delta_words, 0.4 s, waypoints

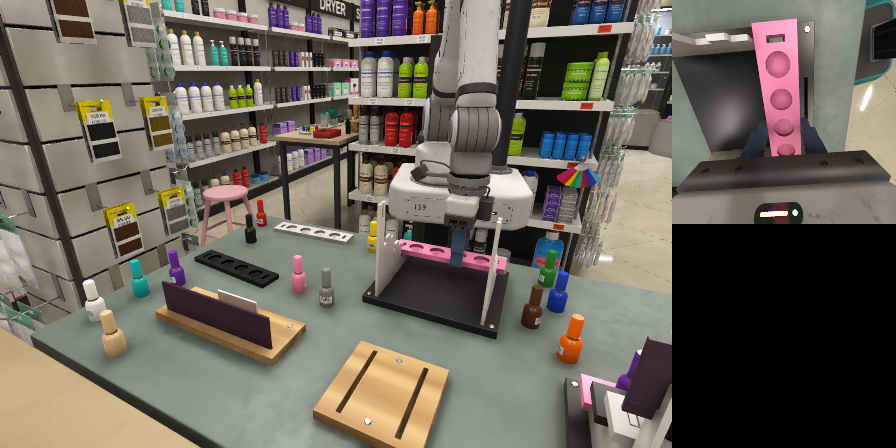R 223 311 609, 1 100 0, 47 0 88, 44. Base. Camera 366, -1 38 93, 100 1 0

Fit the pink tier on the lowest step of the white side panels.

R down 6 close 10 B500500500
